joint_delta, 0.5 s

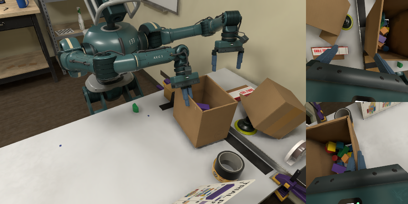R joints 105 -11 -93 75 72 -91 95, 500 128 196, 55 -9 -83, -17 -99 0, 6. L joints 110 71 -82 99 98 -101 10, 454 374 271, 24 -9 -97, -35 -94 0, 110. Torso joints 262. Base. Camera 999 -353 744, -67 41 -63, 52 85 0

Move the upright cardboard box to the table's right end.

R551499535494555411573494 L500500500501500500500500 B500500500
